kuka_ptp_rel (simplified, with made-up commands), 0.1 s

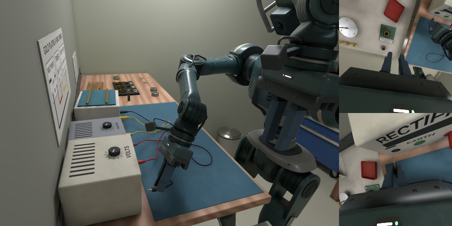R joints 92 -10 -102 61 -106 60 -95, 562 164 54, 46 22 -86, -4 -96 -26, 12. L joints 138 63 -112 101 -69 103 -143, 417 339 274, 9 0 -100, 0 -100 0, 20. Torso joints 487. Base. Camera 702 568 453, -33 -85 -41, -94 34 5

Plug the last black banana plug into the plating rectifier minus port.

R: PTP_REL {A1 -0.16, A2 0.70, A3 -0.16, A4 0.48, A5 -0.14, A6 -0.31, A7 -0.10}
R: GRIP(0.0)
L: PTP_REL {A1 -0.01, A2 -0.06, A3 0.00, A4 -0.02, A5 0.01, A6 -0.01, A7 0.02}
